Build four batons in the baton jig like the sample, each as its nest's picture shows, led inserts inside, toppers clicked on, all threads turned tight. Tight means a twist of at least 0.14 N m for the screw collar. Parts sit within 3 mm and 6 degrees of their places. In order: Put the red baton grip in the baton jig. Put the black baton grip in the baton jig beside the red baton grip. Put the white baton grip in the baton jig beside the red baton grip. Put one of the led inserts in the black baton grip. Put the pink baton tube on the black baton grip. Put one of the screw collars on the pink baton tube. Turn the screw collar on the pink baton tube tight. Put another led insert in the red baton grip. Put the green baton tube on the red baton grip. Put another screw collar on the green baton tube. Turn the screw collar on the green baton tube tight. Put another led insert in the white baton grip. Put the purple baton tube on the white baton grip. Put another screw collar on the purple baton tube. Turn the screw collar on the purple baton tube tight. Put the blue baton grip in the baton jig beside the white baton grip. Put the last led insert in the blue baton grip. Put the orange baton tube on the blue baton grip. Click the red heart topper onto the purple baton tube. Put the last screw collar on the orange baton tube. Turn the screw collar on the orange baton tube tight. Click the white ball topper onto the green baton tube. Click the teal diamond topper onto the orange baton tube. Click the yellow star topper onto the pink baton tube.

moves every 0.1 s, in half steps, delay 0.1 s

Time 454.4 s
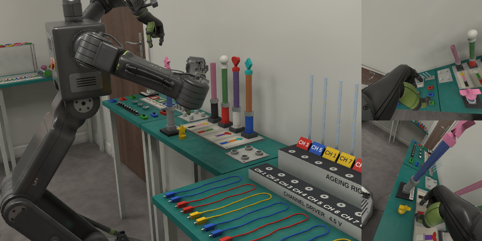C518 R497622656497600499478500598013t515528625i515566625m506544574r490540566l478539559e503576558 L470557701500600500438500421029t515483625i515423626m506456574r490460566l479461560e410514743

R473532501501482498500
R487512498500492500500
hold
hold
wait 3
R501498498
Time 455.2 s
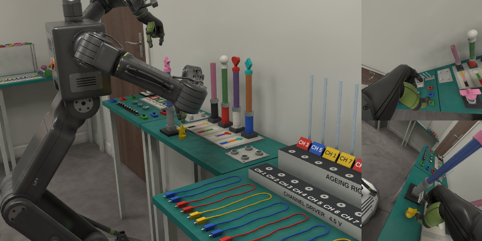C518 R492628657499600499466500594013t515528625i515566625m506544574r490540566l478539559e501580560 L470557701500600500438500421029t515483625i515423626m506456574r490460566l479461560e410514743

hold
R499498497
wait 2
R498508499501500498500t500503500i500496500
R498520499t500506499i500495499
R497534498t500503500i500497500
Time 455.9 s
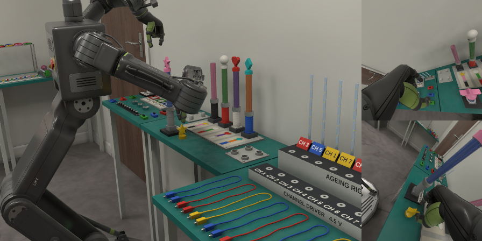C518 R492629657499600499466500594012t515528625i515566625m506544574r490540566l478539559e501580560 L470557701500600500438500421029t515483625i515423626m506456574r490460566l479461560e410514743

R498540499t501506499i501495499r500500499
R498534499t500499500i500501500r499500500
R498524499i500501500r500500501
R499512497r500500501
hold
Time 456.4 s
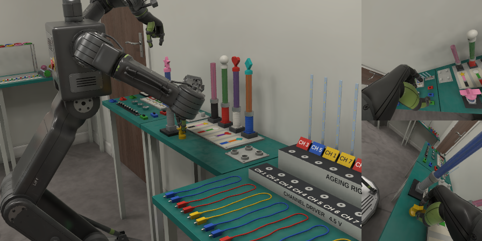C518 R492638657499600500466500594005t515533624i516561625m506544574r490540566l478539559e499584560 L470557701500600500438500421029t515483625i515423626m506456574r490460566l479461560e410514743

hold
R498498499t500505500i500497500
hold
Rt500505500i500497500
Rt500504500i500496500
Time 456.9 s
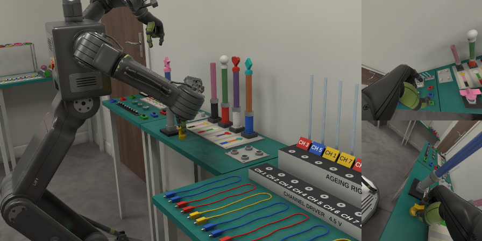C518 R492639657499600500466500594003t515534624i516560625m506544574r490540566l478539559e498585560 L470557701500600500438500421029t515483625i515423626m506456574r490460566l479461560e410514743

Rt500503499i500497499r500500499
Rt501509497i502491497m500500498r500500497l501500498
Rt502515494i503486494m500500497
Rt502516494i503485494m500500497r500500497l501500497
Ri502485494m500500497r500500497
